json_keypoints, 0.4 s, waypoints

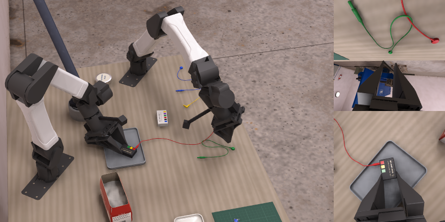R 220 -109 20, 49 -1 -87, -1 -100 0, 34. L 522 56 51, 60 12 -80, -19 98 0, 28. Camera 908 -1196 1311, -33 67 -66, 90 44 0
{"right": {"points": [161.0, -108.2, 124.5, 220.5, -82.3, 20.0, 219.8, -136.5, 20.2]}, "left": {"points": [450.8, 42.0, 146.9, 517.7, 79.4, 51.5, 526.7, 32.4, 51.4]}}

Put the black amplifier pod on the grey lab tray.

{"right": {"points": [161.0, -108.5, 123.6, 220.7, -87.7, 19.3, 220.1, -131.8, 19.4]}, "left": {"points": [461.0, 42.4, 108.4, 529.4, 80.9, 14.5, 538.2, 33.9, 13.8]}}
